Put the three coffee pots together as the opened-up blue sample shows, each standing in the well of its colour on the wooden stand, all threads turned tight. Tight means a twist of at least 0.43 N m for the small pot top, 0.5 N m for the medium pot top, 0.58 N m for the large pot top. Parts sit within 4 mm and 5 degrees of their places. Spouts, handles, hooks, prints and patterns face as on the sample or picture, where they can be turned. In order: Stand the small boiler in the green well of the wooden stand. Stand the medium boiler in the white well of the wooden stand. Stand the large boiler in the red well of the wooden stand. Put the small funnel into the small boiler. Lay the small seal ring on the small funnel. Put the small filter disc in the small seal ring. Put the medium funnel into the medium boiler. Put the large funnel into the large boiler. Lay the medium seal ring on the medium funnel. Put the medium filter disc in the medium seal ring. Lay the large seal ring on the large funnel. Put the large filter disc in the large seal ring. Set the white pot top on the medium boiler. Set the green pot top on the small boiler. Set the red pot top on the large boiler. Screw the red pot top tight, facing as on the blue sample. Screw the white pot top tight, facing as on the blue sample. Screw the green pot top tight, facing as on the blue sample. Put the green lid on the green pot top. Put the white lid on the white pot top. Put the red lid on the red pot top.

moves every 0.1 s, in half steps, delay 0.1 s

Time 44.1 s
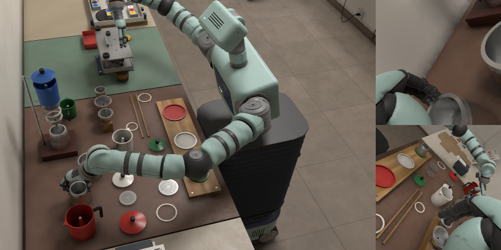C545 R443733603500600500520500402081t513490603i518589604m503590605e487725662 L421781447500600500600500493053t513494605i518428606m503428605e518735439

Li499518498
L503492501
L503486501
L503474501500508500500
L504460500500520500500
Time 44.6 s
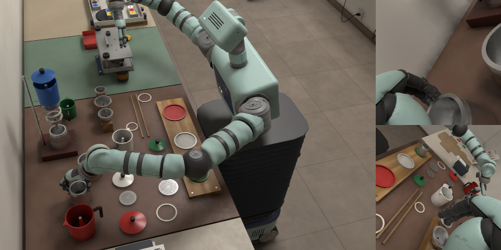C545 R442733603500600500520500402081t513490603i518589604m503590605e487725662 L421780447500600500600500493053t513494604i518429605m504429605e518734439

L504442500500528500500
L503428501500532500500
L505416502500536500500
L511406506500536500500
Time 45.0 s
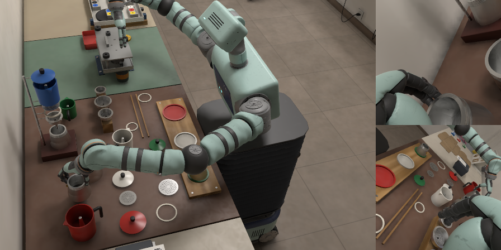C545 R443733603500600500520500402081t513490603i518589604m503590605e487725662 L421769447500600500597500474053t513494604i518429606m504429605e516730441

L529416521500536500500
L554442541500536500500
L573474551500536500500
L582500557500536500500
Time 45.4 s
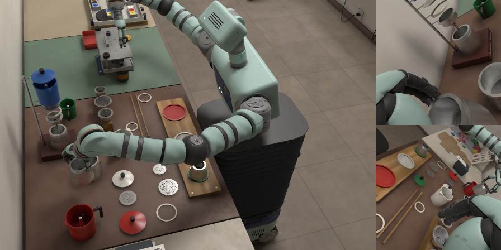C545 R442733603500600500520500402081t513490603i518589604m503590605e487725662 L426752452500600500586500448053t513494604i518429606m504429605e517722441

L583514560502536499500
L584518562502536499500
L584518562502536499500
L584518562501536497500
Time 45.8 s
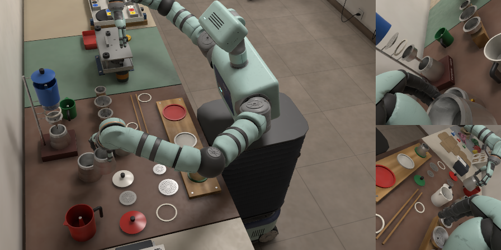C545 R443733603500600500520500402081t513490603i518589604m503590605e487725662 L444754465499600500568500427053t513494604i518429606m504429605e529724431

L584518562501536497500e527500486
L582518563501536497500e525504486
L582518563500536500500e519510488
L583520560501536497500t502472496e512508493
